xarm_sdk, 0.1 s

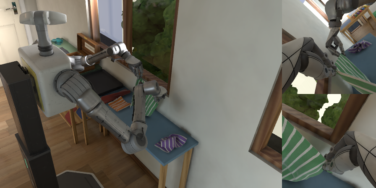R 646 -166 192, 10 26 -96, 99 9 13, 0, tips 17 42 136, 27 53 135, 8 55 136, -11 47 60. L 624 3 290, 23 -31 -92, -12 93 -34, 0, tips 17 -42 136, 26 -52 135, 7 -52 136, -11 -46 60. Base. Camera -283 -1148 1137, 52 65 -56, 79 -61 3
right.set_servo_cartesian([645.9, -165.8, 191.7, 172.5, -14.6, 97.1])
right.set_gripper_position(0)
right.move_thumb(17.0, 42.3, 135.5)
right.move_index(26.8, 53.1, 135.4)
right.move_middle(7.7, 55.2, 136.3)
right.move_ring(-10.8, 46.9, 60.1)
left.set_servo_cartesian([624.2, 2.5, 289.9, -159.6, 10.1, -168.8])
left.set_gripper_position(0)
left.move_thumb(17.0, -42.0, 135.6)
left.move_index(26.2, -52.0, 135.0)
left.move_middle(7.0, -52.0, 135.9)
left.move_ring(-10.7, -46.2, 60.2)
base.move(0.0, 0.0, 0.0)

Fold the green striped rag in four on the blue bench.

right.set_servo_cartesian([648.6, -171.3, 206.2, 171.9, -9.7, 97.7])
right.set_gripper_position(1)
right.move_thumb(19.0, 59.4, 129.8)
right.move_index(24.0, 46.3, 133.0)
right.move_middle(6.5, 47.0, 132.1)
right.move_ring(-10.8, 46.3, 60.2)
left.set_servo_cartesian([631.3, 9.9, 283.5, -158.4, 11.9, -168.0])
left.move_thumb(19.0, -58.0, 129.6)
left.move_index(24.3, -46.6, 132.8)
left.move_middle(6.1, -45.5, 132.5)
left.move_ring(-10.6, -45.8, 60.3)
base.move(0.0, -0.1, 0.0)
